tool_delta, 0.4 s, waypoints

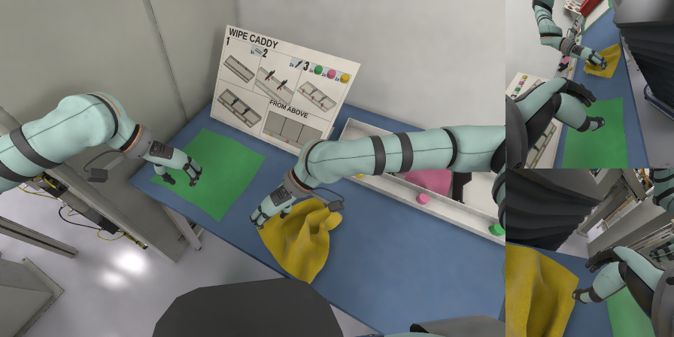R 51 511 205, 0 100 -1, -93 -1 -36, 46, tips 13 10 105, 20 68 105, 5 68 106. L -154 425 262, 0 100 0, -100 0 -6, 31, tips 13 -18 105, 20 -61 105, 5 -61 105. Base. Camera 577, 1 82 57, 100 -1 0

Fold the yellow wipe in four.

R502491553500500473501t500500500i500500500 L500500500500500500501t500500500i500500500m500500500
